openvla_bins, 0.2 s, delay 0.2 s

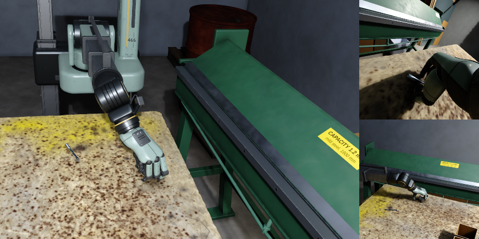R -75 148 1034, 0 87 50, 74 34 -58, 10, tips 17 29 106, 18 65 108, 6 44 74, -10 40 66. Camera 1544, 10 -86 -49

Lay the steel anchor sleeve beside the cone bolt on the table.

128 128 128 128 128 128 18 128 130 128 128 125 128 128 128 128 128 128 128
